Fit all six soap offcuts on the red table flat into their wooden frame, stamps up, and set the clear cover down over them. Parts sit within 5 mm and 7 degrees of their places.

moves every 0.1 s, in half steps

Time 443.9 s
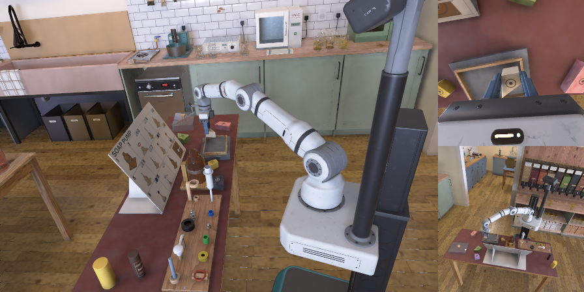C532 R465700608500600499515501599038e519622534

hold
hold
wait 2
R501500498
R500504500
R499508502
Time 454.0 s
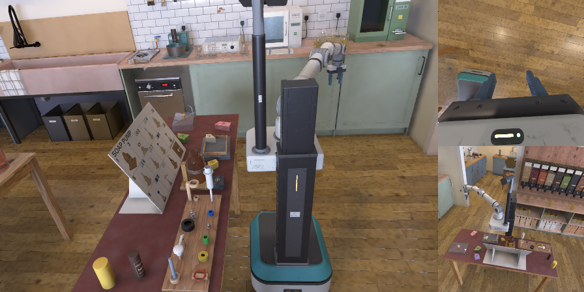C532 R679693732500600500598500519061e626622655

B516492510
B511492510
B506493509
hold
hold
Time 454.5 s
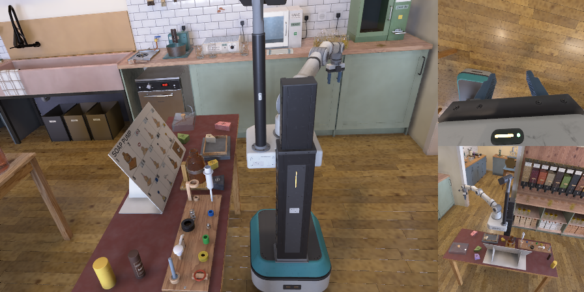C532 R678693738500600500598500519061e626622661

hold
hold
hold
B500500500
B500500504
B499500514
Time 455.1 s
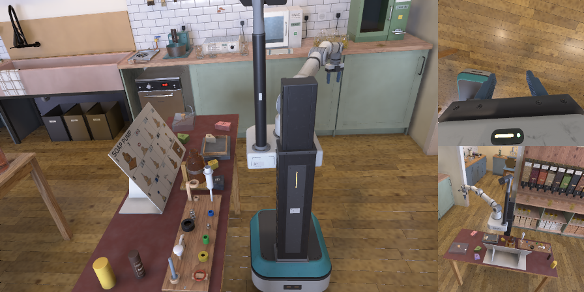C532 R677693738500600500598500520061e625622661

B498500529
R497498501 B497501545
R497500503 B496501561
B495502577
R496498500 B494503587
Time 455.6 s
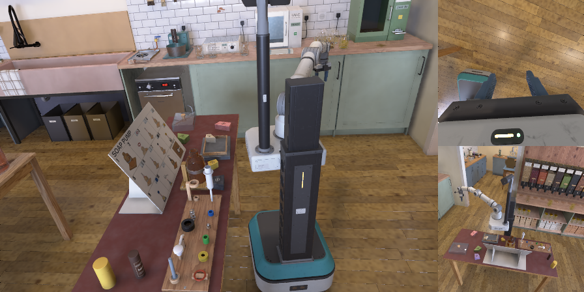C532 R656693749500600500595500532061e614622666

R497500501 B494505595
R497500501 B495508601
B496510604
B496511603
R500500500500498500500 B497514597
